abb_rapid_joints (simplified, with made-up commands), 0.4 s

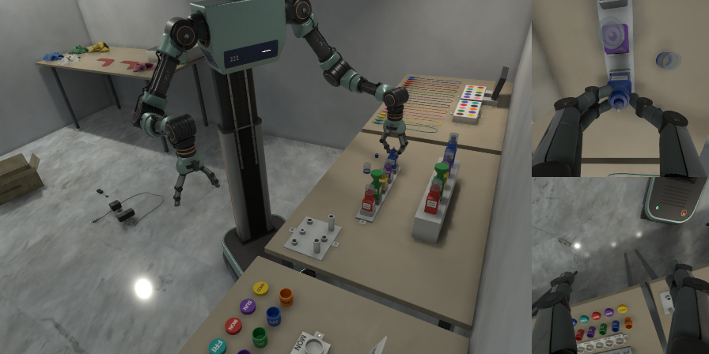R joints 0 38 110 39 -105 -90, 410 -386 222, 0 0 -100, -21 98 0, 126, tips 0 -75 146, 12 74 147, -12 74 147. L joints 7 30 80 29 -86 17, 456 446 109, 4 2 -100, -93 -38 -5, 20, tips 0 19 145, 12 -18 146, -12 -18 146. Torso joints 901. Base. Camera 1404 -583 897, -76 35 -55, 47 88 -9
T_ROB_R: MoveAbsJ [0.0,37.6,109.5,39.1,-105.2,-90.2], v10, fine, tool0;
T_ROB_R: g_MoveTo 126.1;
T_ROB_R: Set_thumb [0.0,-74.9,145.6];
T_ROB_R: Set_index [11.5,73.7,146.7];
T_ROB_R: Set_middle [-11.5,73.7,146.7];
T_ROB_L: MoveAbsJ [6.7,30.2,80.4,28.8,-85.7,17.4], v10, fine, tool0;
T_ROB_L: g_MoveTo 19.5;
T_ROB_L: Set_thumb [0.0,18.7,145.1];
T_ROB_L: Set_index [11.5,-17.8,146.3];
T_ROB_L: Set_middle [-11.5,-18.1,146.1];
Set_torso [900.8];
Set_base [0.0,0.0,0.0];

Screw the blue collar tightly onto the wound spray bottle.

T_ROB_R: Set_index [11.5,73.6,146.8];
T_ROB_R: Set_middle [-11.5,73.6,146.8];
T_ROB_L: MoveAbsJ [7.1,31.5,78.9,32.6,-85.0,-35.8], v40, fine, tool0;
T_ROB_L: g_MoveTo 4.6;
T_ROB_L: Set_thumb [0.0,-1.3,136.1];
T_ROB_L: Set_index [11.5,-1.0,139.5];
T_ROB_L: Set_middle [-11.5,-2.2,140.1];
